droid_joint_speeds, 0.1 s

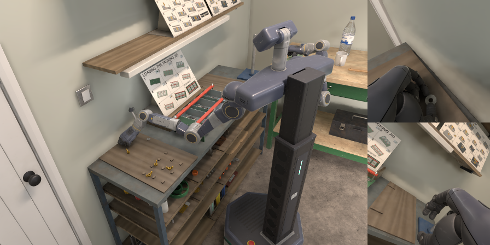R joints 96 54 -21 112 95 -99 -19, 329 -426 310, 47 12 -87, 84 23 48, 30, tips 15 24 125, 24 69 125, 6 69 125, -10 40 66, -21 40 59. L joints 33 49 0 48 -27 -63 79, 591 610 6, 40 5 -91, 14 -99 1, 7, tips 18 -30 107, 18 -61 108, 7 -45 63, -10 -42 56, -22 -41 51. Torso joints 577. Base. Camera -738 980 1038, 71 -42 -57, -55 -83 -7

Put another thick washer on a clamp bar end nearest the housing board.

[0.02, 0.00, 0.02, 0.01, 0.03, -0.02, 0.00, 0.69, 0.000, 0.000, 0.000, 0.000, 0.000, 0.000, 0.000, 0.000, 0.000, 0.000, 0.000, 0.000, 0.000, 0.000, 0.000, 0.01, -0.02, 0.00, 0.05, 0.01, -0.01, -0.02, 1.00, 0.000, 0.000, 0.000, 0.000, 0.000, 0.000, 0.000, 0.000, 0.000, 0.000, 0.000, 0.000, 0.000, 0.000, 0.000, 0.000, 0.005, -0.006, 0.00]
